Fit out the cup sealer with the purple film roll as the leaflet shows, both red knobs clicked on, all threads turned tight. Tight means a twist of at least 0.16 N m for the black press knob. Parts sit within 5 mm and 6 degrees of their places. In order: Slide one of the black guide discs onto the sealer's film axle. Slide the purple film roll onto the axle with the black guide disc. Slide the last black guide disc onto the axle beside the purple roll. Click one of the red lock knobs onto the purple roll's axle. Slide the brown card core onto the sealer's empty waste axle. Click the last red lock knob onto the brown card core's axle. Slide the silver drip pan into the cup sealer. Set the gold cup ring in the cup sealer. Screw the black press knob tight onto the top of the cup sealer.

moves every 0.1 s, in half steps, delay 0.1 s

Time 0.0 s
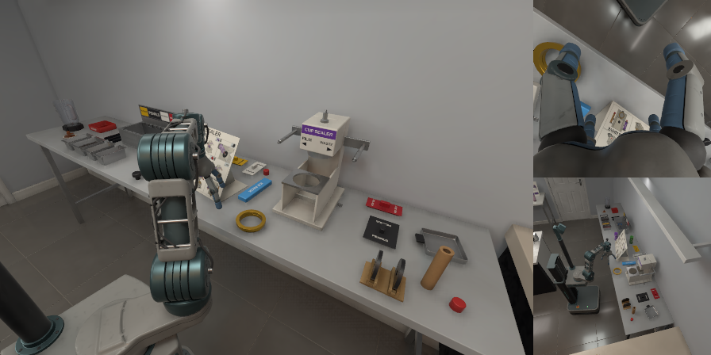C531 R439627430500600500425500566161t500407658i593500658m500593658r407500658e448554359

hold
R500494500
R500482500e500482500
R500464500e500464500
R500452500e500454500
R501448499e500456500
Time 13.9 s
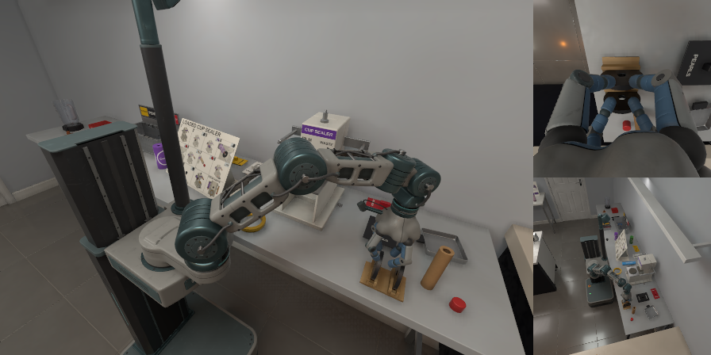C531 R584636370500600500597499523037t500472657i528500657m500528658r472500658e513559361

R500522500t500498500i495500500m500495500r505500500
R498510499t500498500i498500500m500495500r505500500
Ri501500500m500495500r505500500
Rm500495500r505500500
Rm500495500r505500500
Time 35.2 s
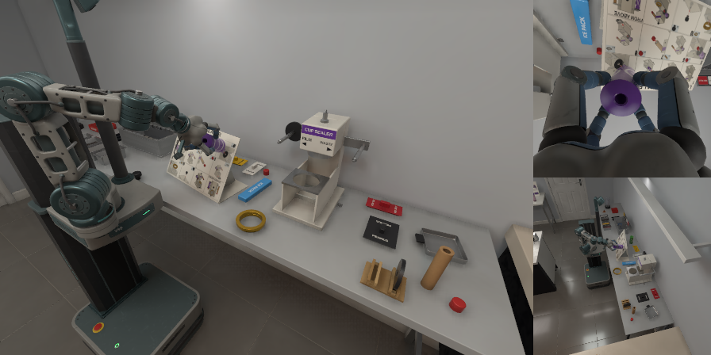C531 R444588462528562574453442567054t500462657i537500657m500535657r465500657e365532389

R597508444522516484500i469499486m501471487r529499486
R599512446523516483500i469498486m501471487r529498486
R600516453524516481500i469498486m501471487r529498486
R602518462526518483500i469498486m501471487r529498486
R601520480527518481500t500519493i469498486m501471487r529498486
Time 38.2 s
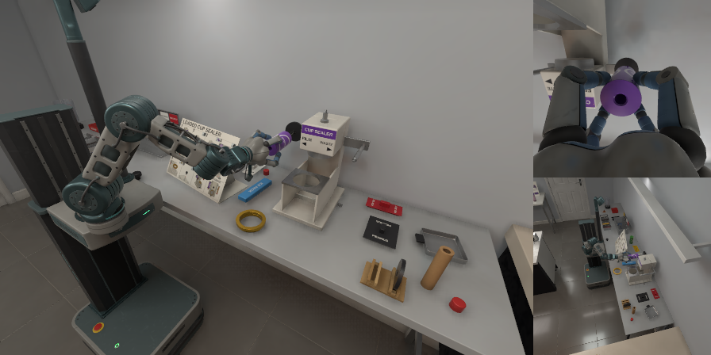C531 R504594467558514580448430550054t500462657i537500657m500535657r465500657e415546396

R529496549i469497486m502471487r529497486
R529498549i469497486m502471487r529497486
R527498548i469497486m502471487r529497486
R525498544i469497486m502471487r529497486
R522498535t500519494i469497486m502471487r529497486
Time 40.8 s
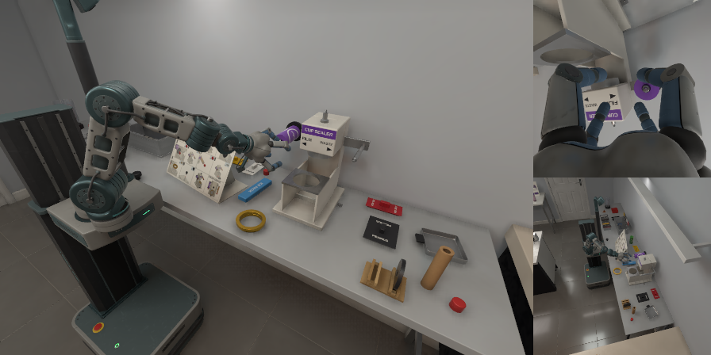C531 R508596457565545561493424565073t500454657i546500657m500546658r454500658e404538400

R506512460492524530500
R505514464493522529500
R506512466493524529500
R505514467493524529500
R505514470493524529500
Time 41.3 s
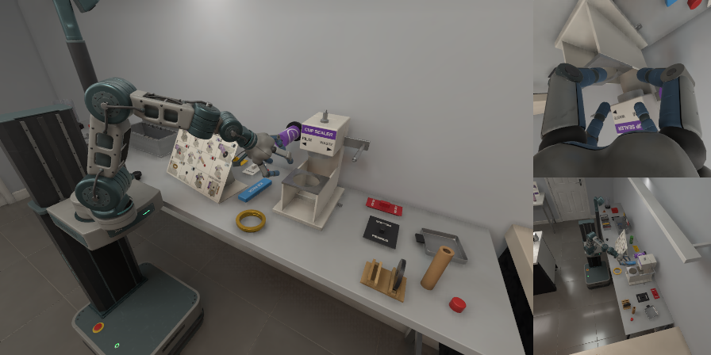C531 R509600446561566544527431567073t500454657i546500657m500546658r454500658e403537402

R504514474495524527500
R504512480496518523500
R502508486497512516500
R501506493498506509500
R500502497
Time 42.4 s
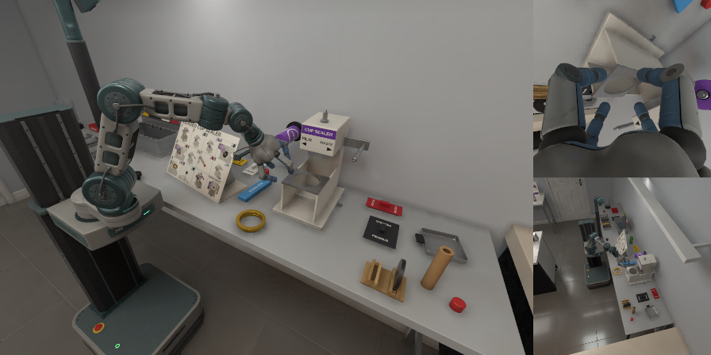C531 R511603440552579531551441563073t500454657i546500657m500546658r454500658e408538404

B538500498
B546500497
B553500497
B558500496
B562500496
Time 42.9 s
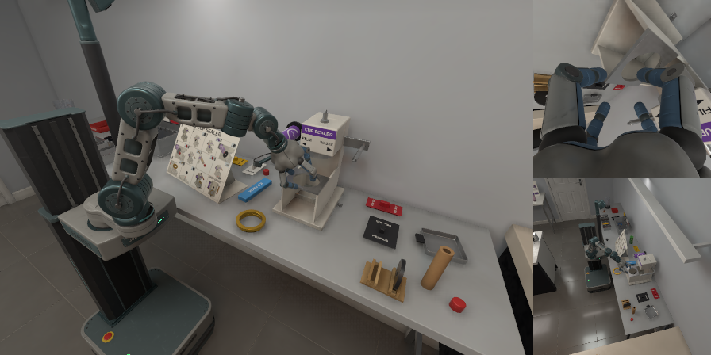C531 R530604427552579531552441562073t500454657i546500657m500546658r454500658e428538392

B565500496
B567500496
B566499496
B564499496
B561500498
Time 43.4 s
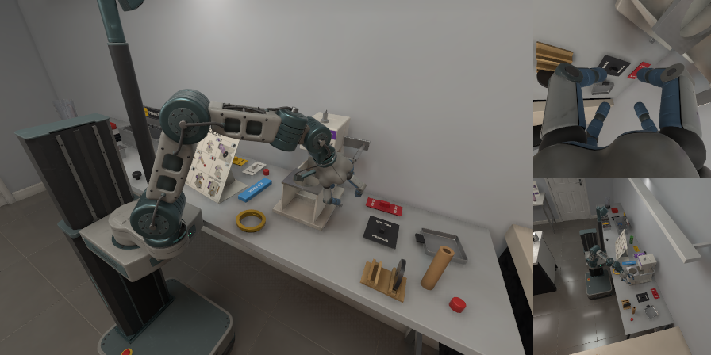C531 R562604405553579530553441561073t500454657i546500657m500546658r454500658e458538373

B557500499
B550500498
B543500498
B535500498
B525500498
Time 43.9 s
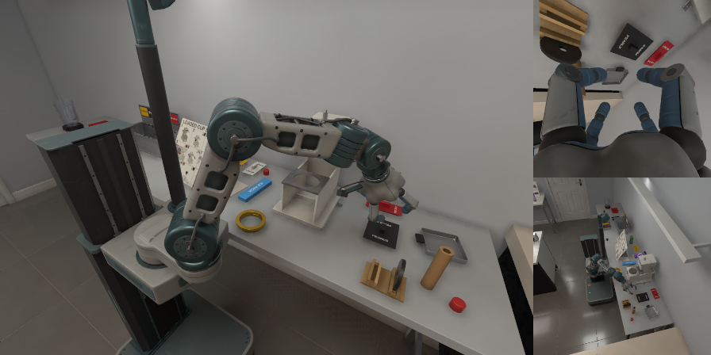C531 R587604388553579530553441561073t500454657i546500657m500546658r454500658e483538356

B515500499
B506500500
hold
hold
R502510491499506507500t500511500i489500500m500489500r511500500
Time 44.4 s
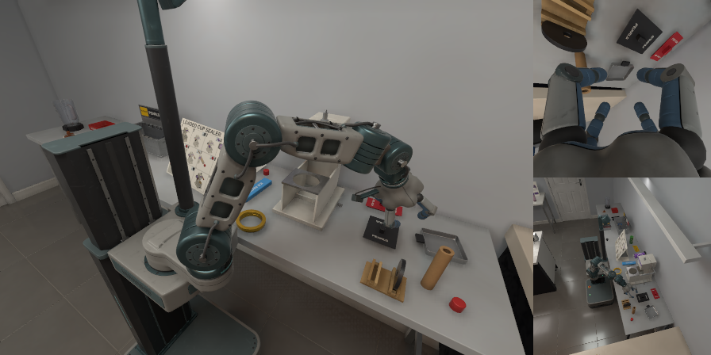C531 R593604383553579530554441561073t500454657i546500657m500546658r454500658e489538352

R504524483497512516500
R506536477495518522500t500501500i497500499m500496499r503500499
R509540474494522526500t500507498i487500496m500486496r513500496
R509540471491524529500t500504499i494500498m500494498r506500498
R509540471491524529500t500512497i484500495m500484495r517500495
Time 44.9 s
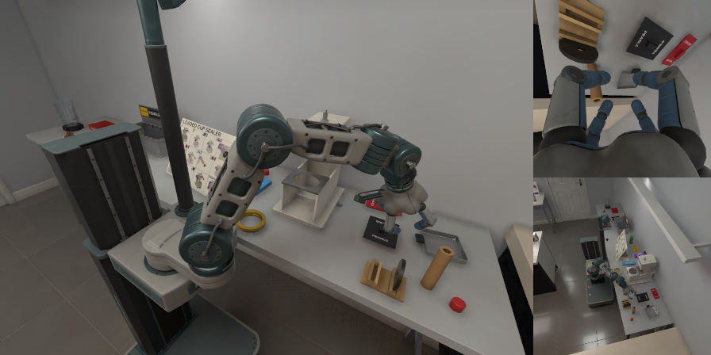C531 R594610378544587521568452555055t500462657i536500656m500536657r464500657e496540354

R507540472493524528500t500500501i504500502m500504502r497500502
R507540469493526528500t500503499i495500499m500495499r505500499
R504540470491526529500t500495502i508500503m500508503r492500503
R504540473493524531500r494500502
R502538473493522528500
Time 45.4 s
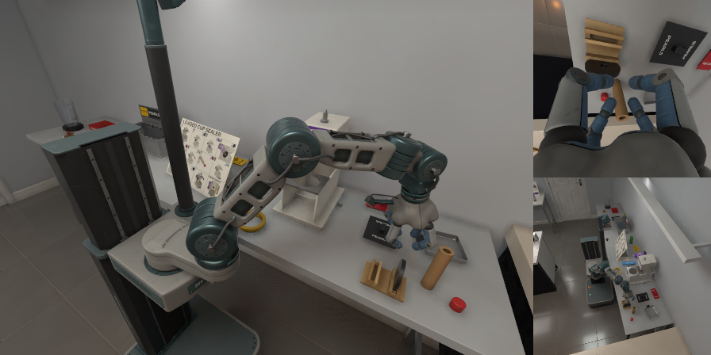C531 R595621370522597507589477539040t500469656i528500655m500528655r472500655e510548359

R500536472492522525500i503500501
R497528479493518521500
R497522485496514515500
R499512492498508509500
hold
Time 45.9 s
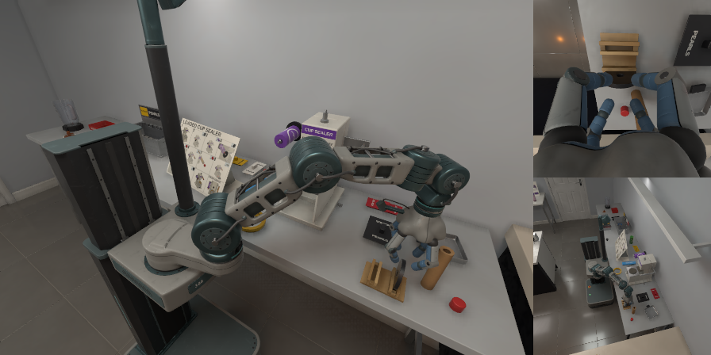C531 R595630364502600500597498523050t500465657i534500657m500534657r466500657e522559361

hold
hold
hold
hold
R500500497
hold
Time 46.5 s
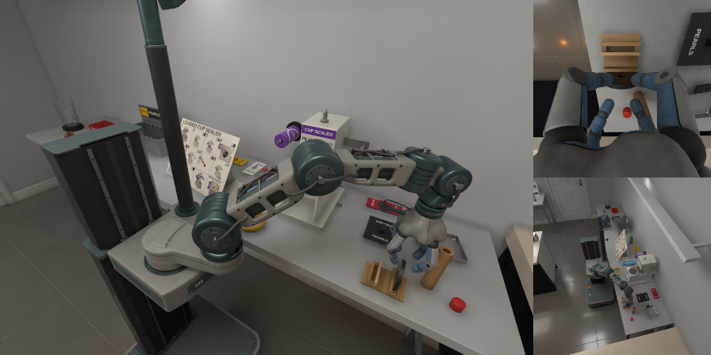C531 R595630363500600500598500522050t500465657i534500657m500534657r466500657e523560362

hold
hold
R500506500t500504500i496500500m500496500r504500500
R501516498
R500520497t500504500i496500500m500496500r505500500
R501520498t500504500i496500500m500496500r504500500
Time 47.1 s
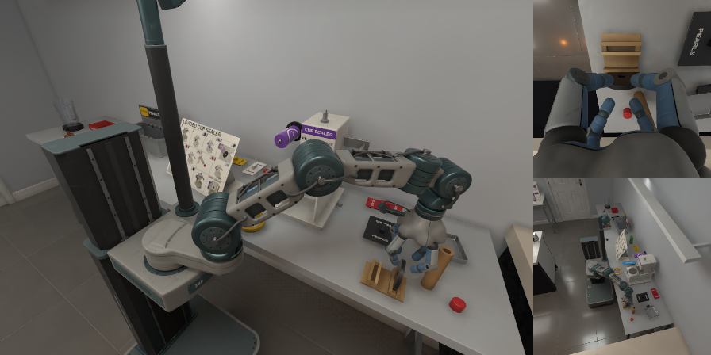C531 R595632363500600500598500522044t500468657i532500657m500531657r468500657e523561362

R500520500t500504500i496500500m500496500r504500500
R500520500t500504500i496500500m500496500r504500500
Rt500504500i496500500m500496500r504500500
Rt500504500i496500500m500496500r504500500
Rt500504500i496500500m500496500r504500500
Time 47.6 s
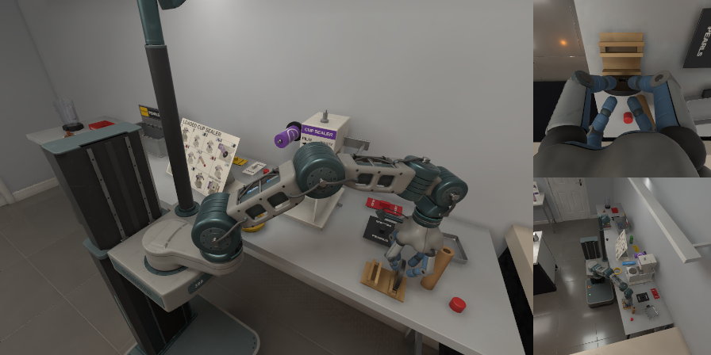C531 R595637363500600500598500522033t500474657i526500657m500526657r474500657e523561361

R500500500t500504500i496500500m500496500r504500500
Rt500504500i496500500m500496500r505500500
Rt500504500i496500500m500496500r505500500
Rt500504500i496500500m500496500r505500500
Rt500500501i496500500m500496500r500500501
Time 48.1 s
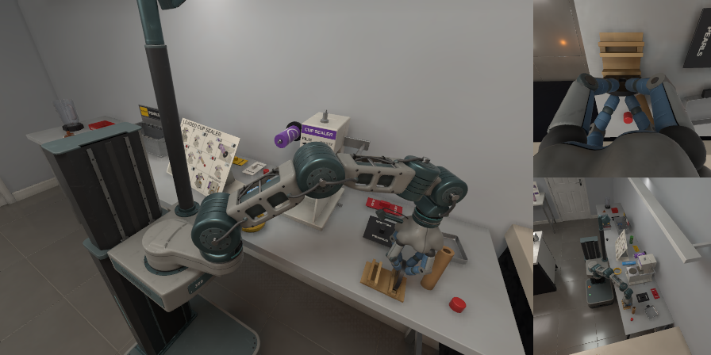C531 R595637363500600500598500522021t500480657i520500657m500520657r481500657e523561361

Rt500501500i499500500m500499500r501500500
Rt500506497i492500496m500492496r510500495
Rt500512494i484500491m500484491r519500490
Rt500515492i478500488m500478488r523500487
Ri480500489m500480489
Rt500513493
hold
R500488500
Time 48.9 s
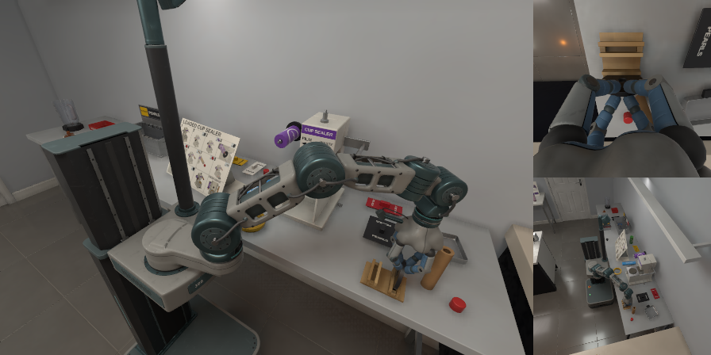C531 R595637363500600500598500522014t500483656i517500656m500516656r484500657e523561361

R500468500
R499450502500498500500
R496440505500494500500
R486436520500484500500
R469434544500472500500
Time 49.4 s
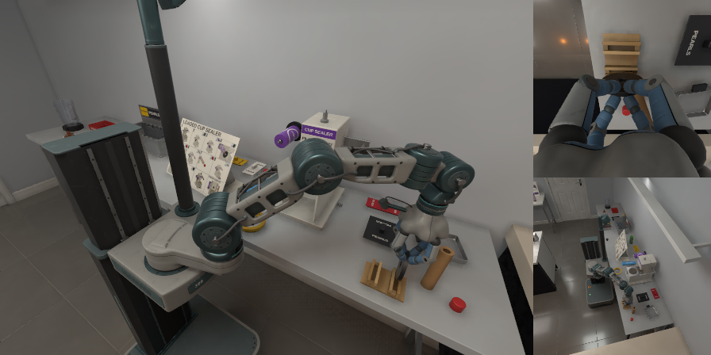C531 R594626364500600500597500525014t500483656i517500656m500516656r484500657e522560362

R454438566499464502500
R445442576499462502500
R443446582502462501500
R441448584502462501500
R440448583499464502500
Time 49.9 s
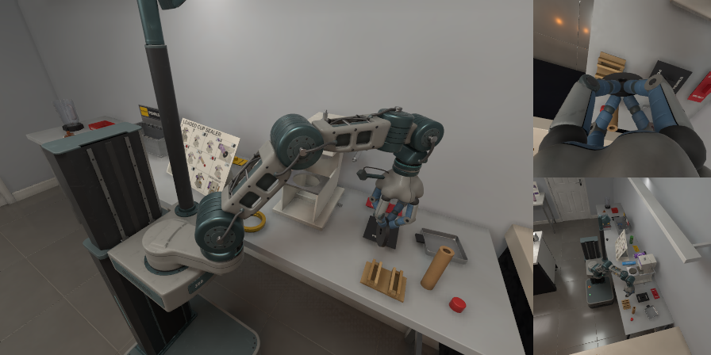C531 R582610382500600500583499555014t500483656i517500656m500516656r484500657e511548368

R440448585499464502500
R441446584500462503500
R442444579502462501500
R445444579500462500500
R445442579499462502500
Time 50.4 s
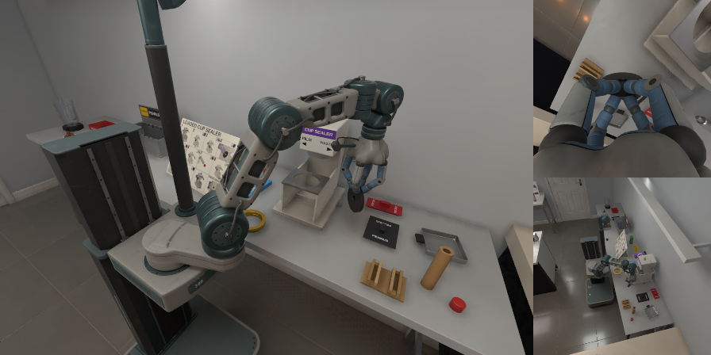C531 R566596404500600500560500580014t500483656i517500656m500516656r484500657e500541376

R453448570499466502500
R463462555502476501500
R476476532502486501500
hold
hold
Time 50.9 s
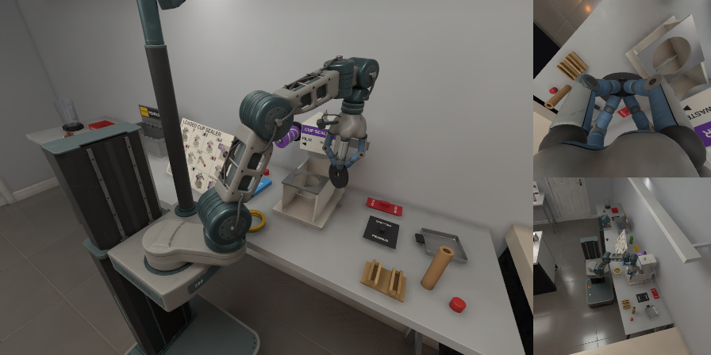C531 R556585418500600500540500592014t500483656i517500656m500516656r484500657e496539383

hold
hold
hold
B491500501
B475500503
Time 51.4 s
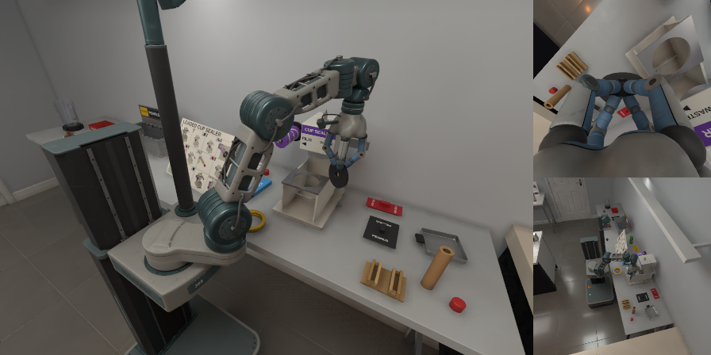C531 R556586418499600500540500592014t500483656i517500656m500516656r484500657e496539383

R493496505 B461500506
B454500509
B455499509
B464500506
B480500502
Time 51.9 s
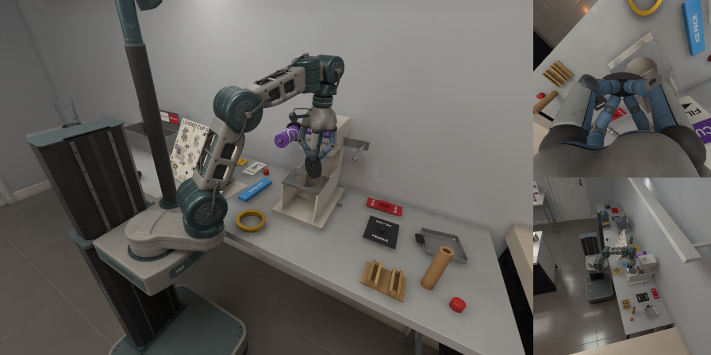C531 R536586434500600500537500593014t500483656i517500656m500516656r484500657e479540396

hold
hold
Ri481499489m499481489r521499487
hold
hold
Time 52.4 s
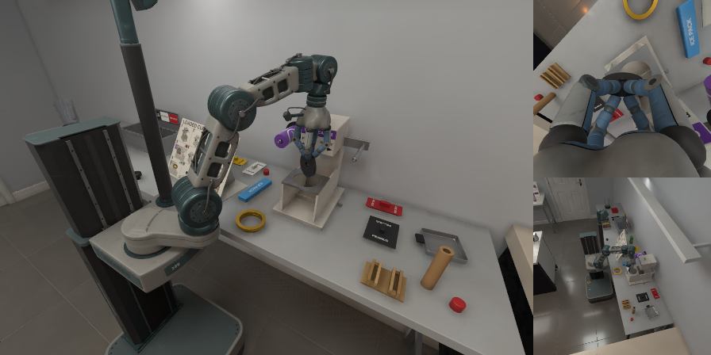C531 R534586435500600500537500593014t500483656i517500656m500516656r484500657e475540398

hold
hold
hold
R486496517500492500500i481499489m499481489r521499487
R470494535500482500500i481499489m499481489r521499487
R455492551500472500500i481499489m499481489r521499487
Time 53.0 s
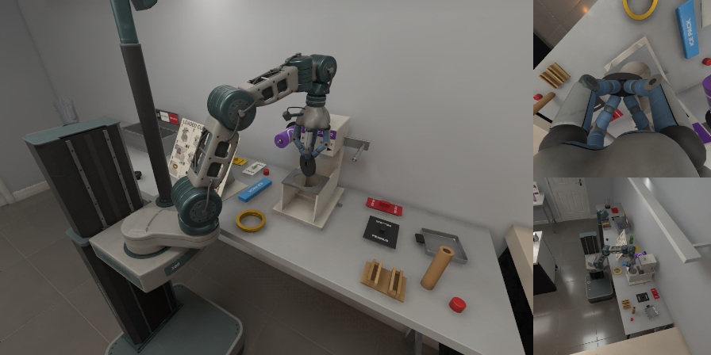C531 R533585436499600500536500593014t500483656i517500656m500516656r484500657e474539399

R452492559500468500500i481499489m499481489r521499487
R446490565500464500500i481499489m499481489r521499487
R441492568499464502500i481499489m499481489r521499487
R435494568500464500500i481499489m499481489r521499487
R435494565500466500500i481499489m499481489r521499487
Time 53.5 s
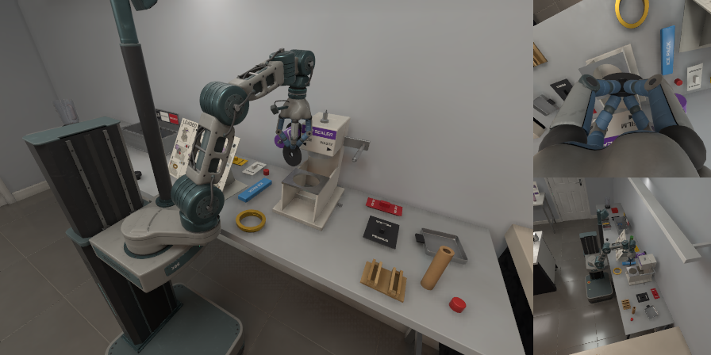C531 R519583452500600499507501600014t500483656i517500656m500516656r484500656e469538405

R441494562502466501500i481498489m499481489r521499487
R452496559502470501500i481498489m499481489r521498487
R473500546500478500500i481498489m499481489r521498487
R494500532500486500500i481498489m499481489r521498488
R504500517i481498489m499481489r521498488
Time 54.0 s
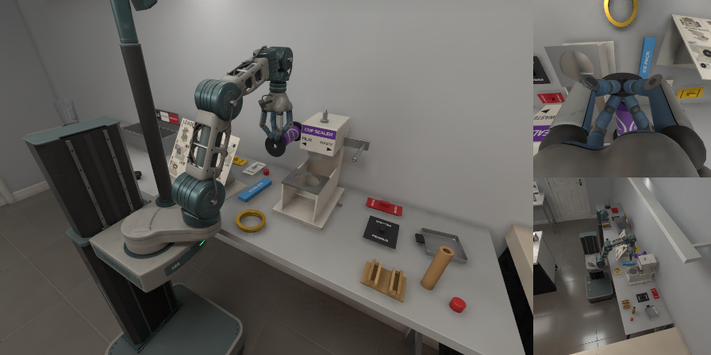C531 R506583468500600499479501598014t500483656i517500656m500516656r484500656e465538412

R503500505i481498489m499481489r521498487
Ri481498489m499481489r521498487
Ri481498489m499481489r521498487
Ri481498489m499481489r521498488
Ri481498489m499481489r521498488
R500498500i481498489m499481489r521498488
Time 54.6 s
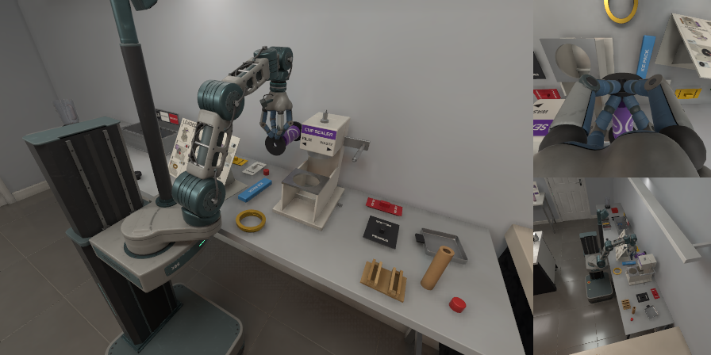C531 R507582470500600500476500597014t500483656i517500656m500516656r484500656e466539414

Ri481498489m499481489r521498487
Ri481498489m499481489r521498487
Ri481498489m499481489r521498487
Ri481498489m499481489r521498488
R499500502i481498489m499481489r521498488
Ri481498489m499481489r521498488
Ri481498489m499481489r521498488
Ri481498489m499481489r521498487
Ri481498489m499481489r521498487
Ri481498489m499481489r521498488
R502500504501498498500i481498489m499481489r521498488
R506502508504498498500i481498489m499481489r521498488
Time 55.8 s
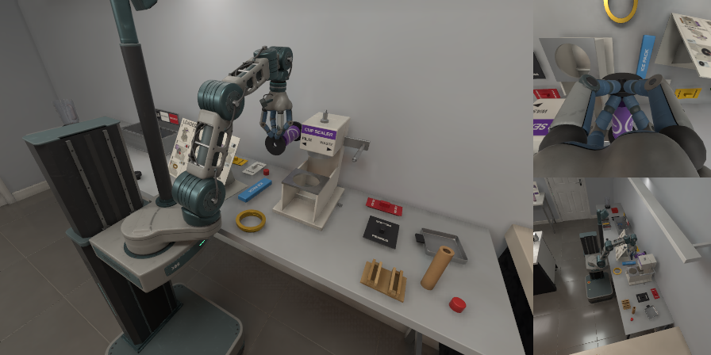C531 R506582470500600500476500597014t500483656i517500656m500516656r484500656e466539415

R509502514505500497500i481498489m499481489r521498488
R511500515507500495500i481498489m499481489r521498488
R511500515507500495500i481498489m499481489r521498487
R509500514507500495500i481498489m498481489r521498487
R508500515i481498489m498481489r521498488
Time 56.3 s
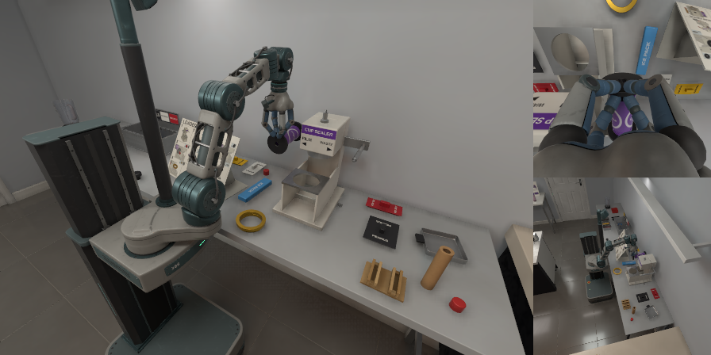C531 R509583474503600504475497597014t500483656i517500656m500516656r484500656e466539415

R507498514i481498489m498481489r521498488
R507498514i481498489m498481489r521498488
R506500511499500502500i481498489m498481489r521498488
R508500509495500503500i481498489m498481489r521498488
R506500511493500505500i481498489m498481489r521498488
